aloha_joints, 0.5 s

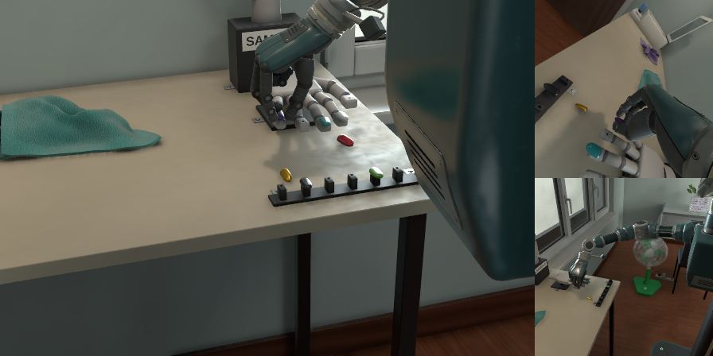R joints 80 14 -93 59 117 -50 -66, 635 101 79, 15 9 -99, -7 99 8, 5, tips 19 31 125, 22 56 126, 5 46 119, -9 33 68, -20 34 60. Torso joints 640. Base. Camera -444 301 534, 88 -15 -46, -17 -98 -2
[1.395, 0.244, -1.617, 1.022, 2.046, -0.875, -1.157, 0.05, 0.019, 0.031, 0.125, 0.022, 0.056, 0.126, 0.005, 0.046, 0.119, -0.009, 0.033, 0.068, -0.020, 0.034, 0.060, 0.640, 0.000, 0.000, 0.000]

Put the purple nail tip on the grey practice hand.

[1.386, 0.216, -1.597, 0.953, 2.078, -0.934, -1.179, 0.05, 0.018, 0.031, 0.125, 0.021, 0.054, 0.125, 0.004, 0.046, 0.117, -0.010, 0.033, 0.067, -0.019, 0.035, 0.060, 0.640, 0.000, 0.000, 0.000]
